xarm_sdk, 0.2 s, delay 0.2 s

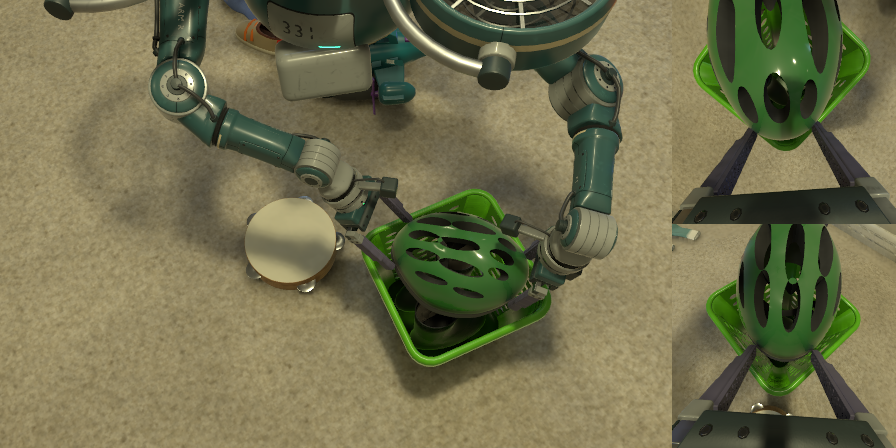R 301 164 297, 8 55 -83, 99 -14 0, 80. L 330 377 307, -3 -17 -98, -99 13 0, 80. Camera 726 217 1344, -38 -14 -92, -23 97 -5
right.set_servo_cartesian([301.3, 164.3, 297.0, 179.8, -34.1, 82.0])
right.set_gripper_position(850)
left.set_servo_cartesian([330.0, 377.0, 307.3, 179.9, -10.1, -97.6])
left.set_gripper_position(850)

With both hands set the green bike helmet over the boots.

right.set_servo_cartesian([302.6, 173.8, 272.1, 180.0, -36.0, 81.5])
left.set_servo_cartesian([329.4, 367.3, 277.5, 180.0, -12.1, -98.2])
left.set_gripper_position(849)
